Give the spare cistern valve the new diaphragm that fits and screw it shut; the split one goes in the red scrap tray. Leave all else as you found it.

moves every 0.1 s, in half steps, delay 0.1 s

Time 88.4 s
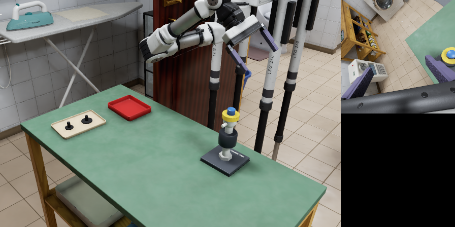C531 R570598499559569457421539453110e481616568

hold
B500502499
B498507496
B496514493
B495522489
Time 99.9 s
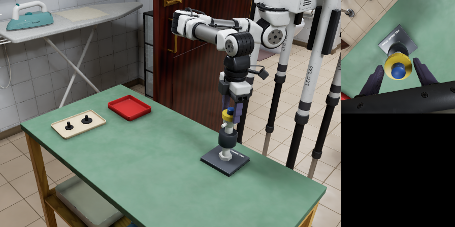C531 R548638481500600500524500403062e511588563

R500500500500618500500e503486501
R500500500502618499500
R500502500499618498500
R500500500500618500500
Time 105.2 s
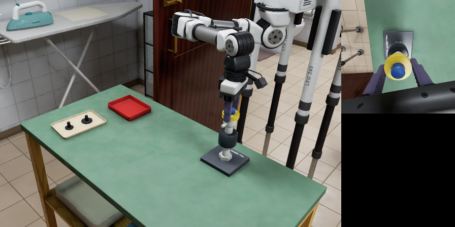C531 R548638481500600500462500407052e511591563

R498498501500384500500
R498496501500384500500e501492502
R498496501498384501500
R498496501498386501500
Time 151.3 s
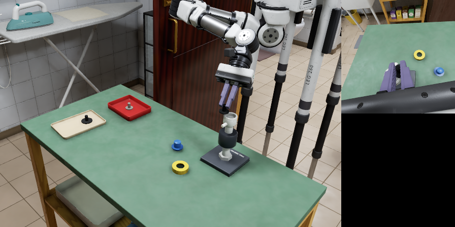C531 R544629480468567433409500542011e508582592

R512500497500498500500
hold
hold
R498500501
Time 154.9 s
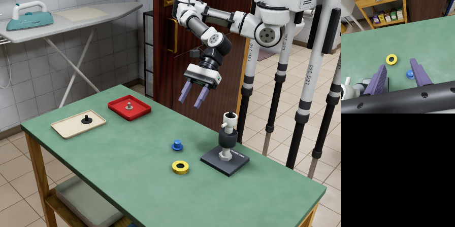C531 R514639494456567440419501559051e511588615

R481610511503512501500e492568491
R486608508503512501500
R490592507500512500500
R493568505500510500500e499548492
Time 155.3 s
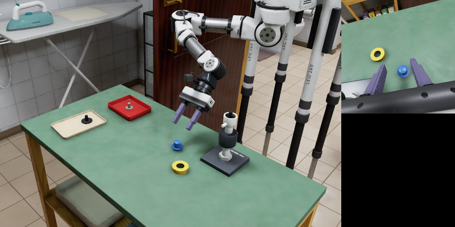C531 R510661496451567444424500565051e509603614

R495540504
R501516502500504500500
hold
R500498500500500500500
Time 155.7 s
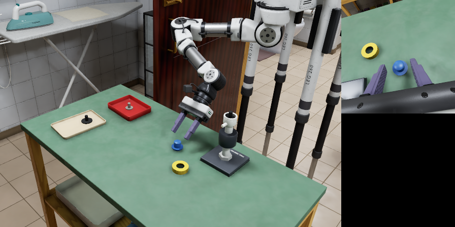C531 R509668497449567446427500569051e509611613

R500500500
R497510497
R492526491
R487538486
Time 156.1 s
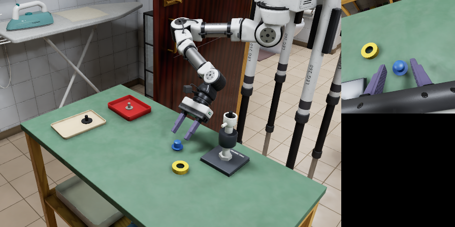C531 R509669497449567446427500569051e509611612

R487538486
R492528491
hold
R500504500
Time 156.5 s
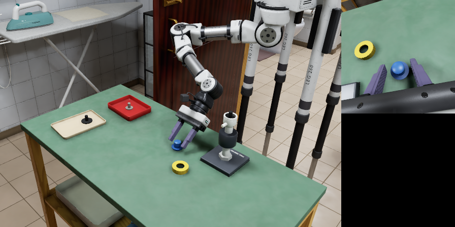C531 R507676494449567446427500568051e509616610

hold
R500502500500500500460
R500500500500500500460
R500500500500500500460
hold
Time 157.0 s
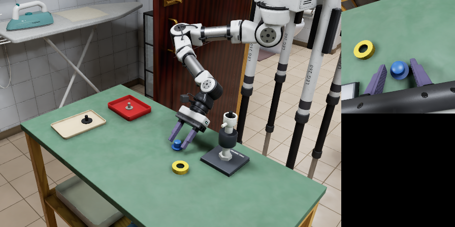C531 R507676494449567446427500568044e510616610

R498500501500500500464
hold
hold
hold
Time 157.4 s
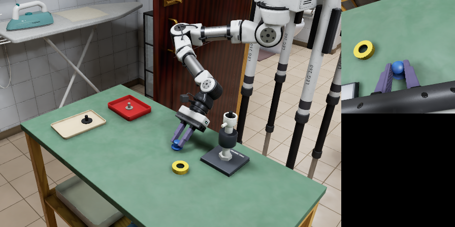C531 R507676494449567446427500568024e510616610

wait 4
R502474499500498500500e496474502
R502446499500494500500e496454506
R502414499500490500500e497432514
R502396499500488500500e500422520
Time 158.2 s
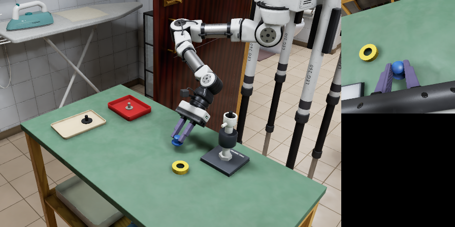C531 R507669494451567445425500567024e509612611

R501384497500488500500
R505384496500490500500e507412517
R514384492500488500500e511412510
R531390486500484500500e513420505
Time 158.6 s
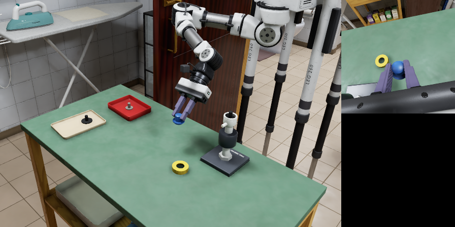C531 R508646494455567441420500561024e510595614

R558408477500482500500e509438490
R582428469499482498500e502452469
R599454461500484500500e493466449
R607474460500486500500e491474430
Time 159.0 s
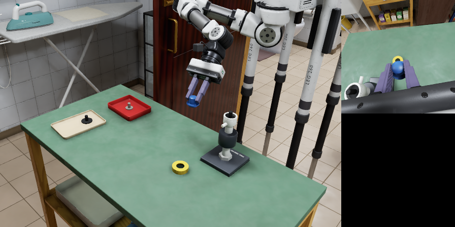C531 R521628489463567436414500550024e511581612

R609490459500488500500e490484417
R603496460500488500500e492486416
R580500469500490500500e495492433
R555500481499492498500e500496454
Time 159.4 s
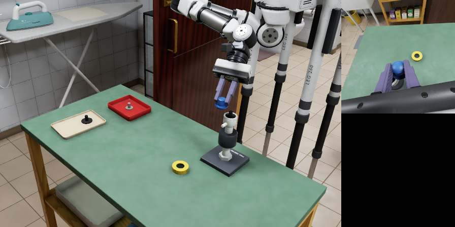C531 R542626481468567433410499543024e510577597

R528500490
hold
hold
hold
R500502500
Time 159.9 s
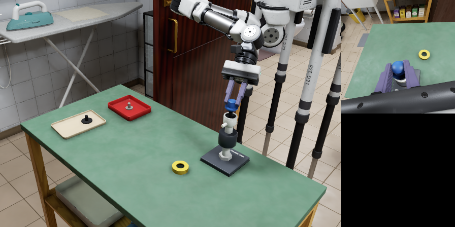C531 R547626479470567432409500541024e510577591

R500508500
R501512502
R501512502
R500512500
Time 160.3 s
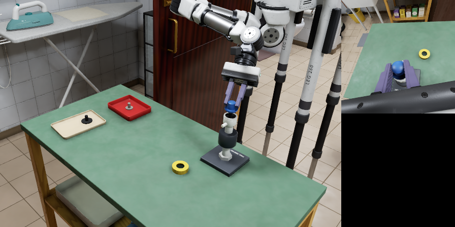C531 R547628479470567432409501541024e509577590

R500512500
R500512500
R500512500501500502500
R500512500
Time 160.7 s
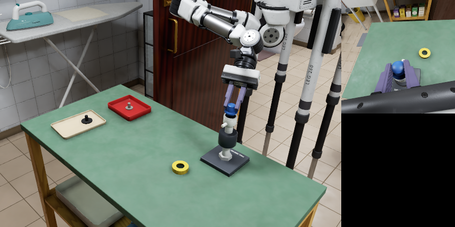C531 R547630479470567432409500541024e509579590

R500512500
R500512500
R500512500
R500510500
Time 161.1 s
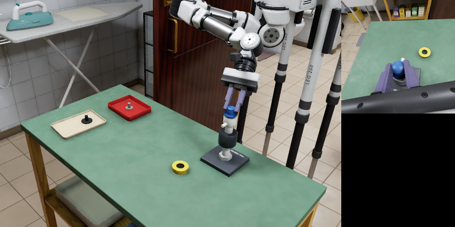C531 R547632479470567432409500541024e509580589

R500508500
hold
hold
R500500500
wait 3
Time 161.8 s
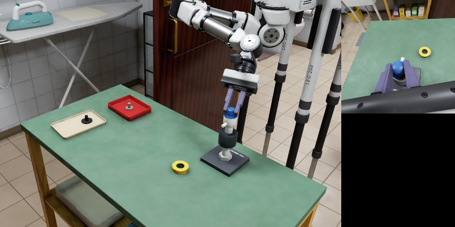C531 R547633479470567432409500541024e508581589

R500500500500500500518
hold
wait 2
R500498500
R500480500
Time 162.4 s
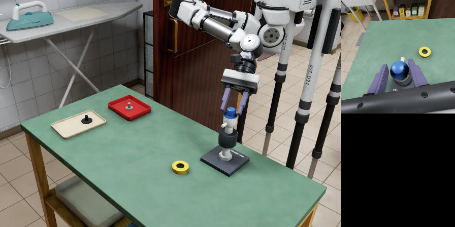C531 R547633479470567432409500541042e508581589

R498460501500500500533
R489454496509492496500
R476462491518484492500
R449474478524478490500
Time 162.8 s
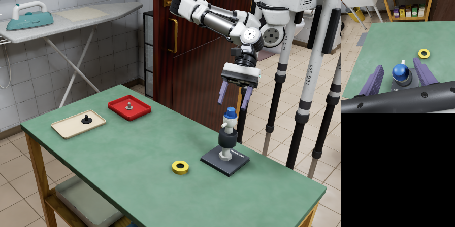C531 R547627479471569434408499539070e509577591

R426484469526478491500
R411496465526478491500
R411506465525476493500
R418524468528474494500
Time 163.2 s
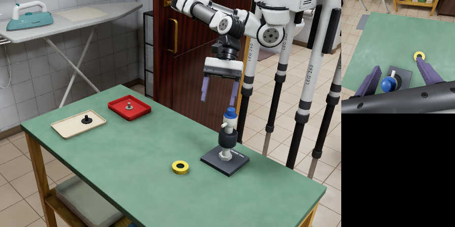C531 R533623474486582444403500525075e510575591

R430540474529474496500
R444560481530474498500
R452576486530476500500
R466594491530476500500
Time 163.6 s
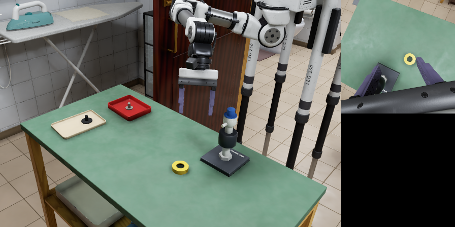C531 R518631468498592460400500507075e509581581

R473608494529478501500
R480614498525480502500
R485614500523480503500
R488606503524480505500
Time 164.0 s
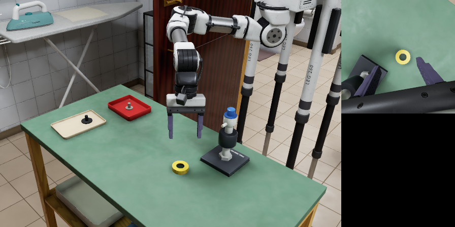C531 R512652466502598480400500491075e509589569

R490592502527478506500
R493564503522482506500
R497538503515488504500
R499514503508494503500
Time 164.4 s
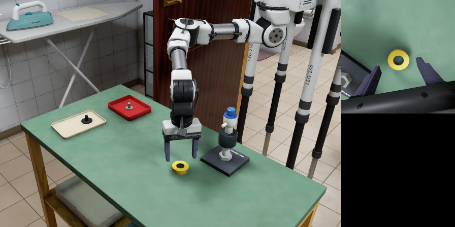C531 R510671467501600497403500476075e511597558

R500504500
R500500500
hold
R500502500
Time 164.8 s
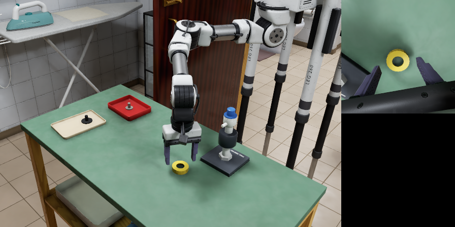C531 R510673467500600501404500474075e512597556

R500516500
R500532500
R500540500
R500536500
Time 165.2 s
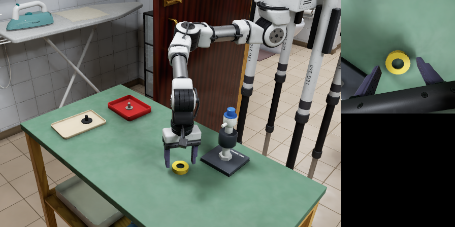C531 R510677467500600501403500474075e512599556

R500522500
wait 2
R500500500500500500460
R500500500500500500460
R500500500500500500460
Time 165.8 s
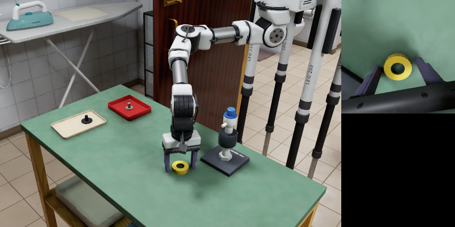C531 R510681467500600500403500474075e512602555

hold
R500500500500500500460
R500500500500500500490
R500500500500500500490
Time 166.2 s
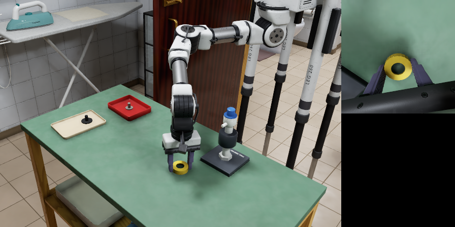C531 R510681467500600501403500474052e512602555

R500500500500500500490
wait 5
R500482500500496500500
R500460500500490500500
R500432500498478501500
R500412500500470500500
R500396500500468500500
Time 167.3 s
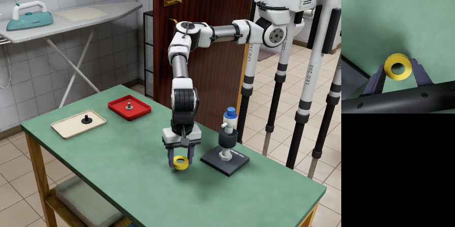C531 R510673467500600500406500467052e512598556

R500388500499470498500
R501386502500472500500
R503386501502472499500
R512388503502470499500
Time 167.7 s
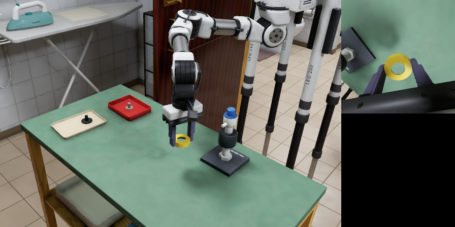C531 R510651467500600499415500447052e513587558

R523394508500466500500
R539408514500462500500
R554426520500460500500
R572448525500460500500
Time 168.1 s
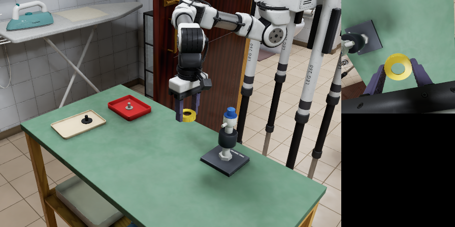C531 R515630469500600500430500429052e515577560

R585468531502462499500
R599488533502466499500
R604502533502470499500
R594518531499470498500
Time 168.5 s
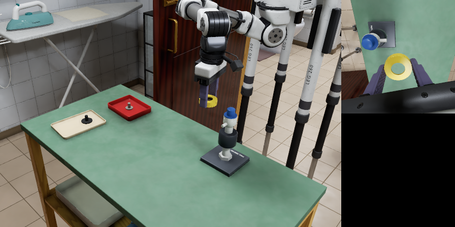C531 R531622475499600500452500412052e515572564

R577526528499468498500
R549530518501474497500
R523524508502482499500
R507514501500490500500
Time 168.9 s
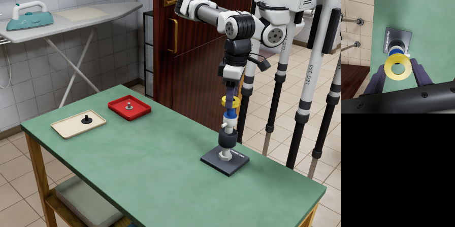C531 R547626481500600500471500404052e514574565

hold
hold
hold
R499502498
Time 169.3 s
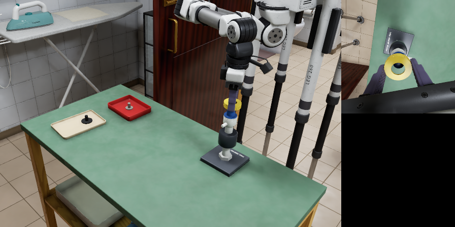C531 R548628481500600500475500403052e514575565

R497506499
R498510501
R498512501
R500512500
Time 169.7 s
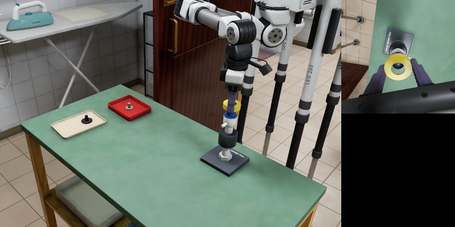C531 R548629481500600500475500403052e513575565

R500512500
R500512500
R500510500
R500510500
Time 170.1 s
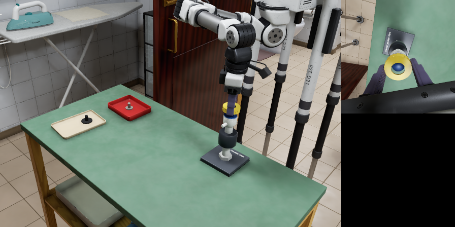C531 R548632481500600500475500403052e513576565

R500512500
R500512500
R500512500
R500512500
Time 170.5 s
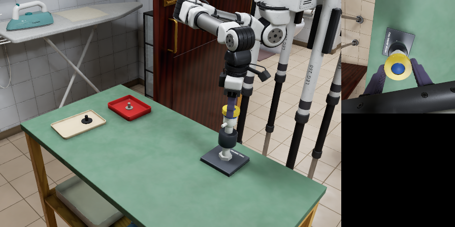C531 R548634481500600500475500403052e513577565

R500512500
R500510500
R500508500
hold
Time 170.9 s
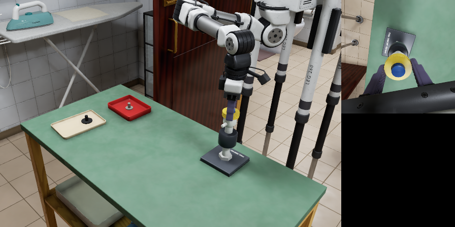C531 R548636481500600500475500403052e513578565

hold
R499502498500516500500
R499502498500536500500
R499502498500566500500
R500502500500590500500
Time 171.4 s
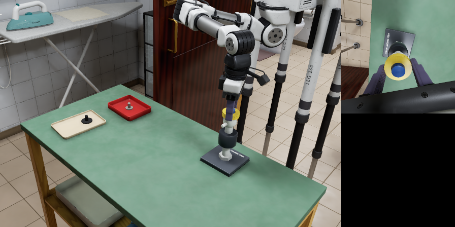C531 R548636481500600500465500406052e513578564

R500502500500604500500
R500502500500608500500
R500502500500608500500e501496502
R499502498499606498500e497510499
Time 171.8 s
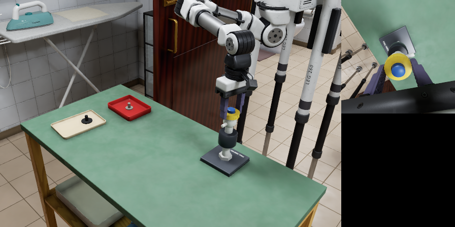C531 R548636481500600500413500450052e514573565

R499502498499606498500
R499502498500606500500e503490501
R499502498499608498500e497508499
R499502498499608498500
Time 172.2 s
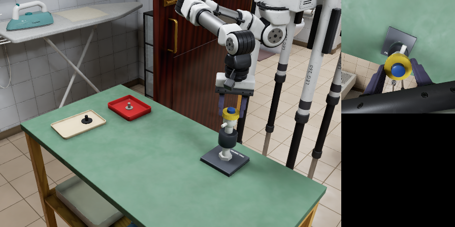C531 R548637481499600500403499522052e515572565

R499502498499608498500e502496499
R499502498499606498500e497508499
R499502498499606498500
R499502498499606498500e501498502
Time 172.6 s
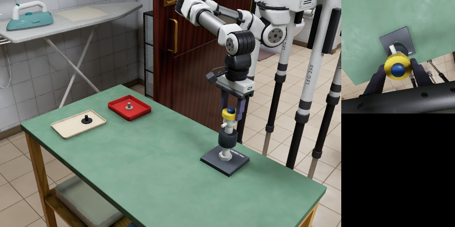C531 R548637481500600500444500583052e514573565

R499502498500608500500e496510502
R499502498500608500500
R499502498500606500500
R499502498500600500500e507478501
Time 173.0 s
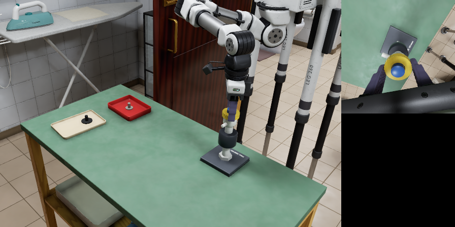C531 R548637481500600500517500599052e514573565

R499502498500566500500
hold
hold
hold
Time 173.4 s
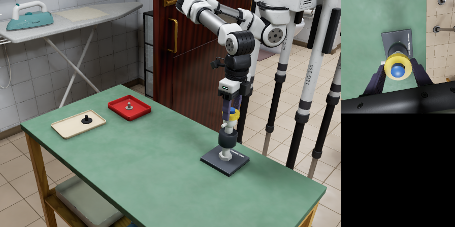C531 R548637481500600500560500580052e515570565

R500500500500500500500
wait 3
R500500500500500500514
R500500500500500500511
hold
hold
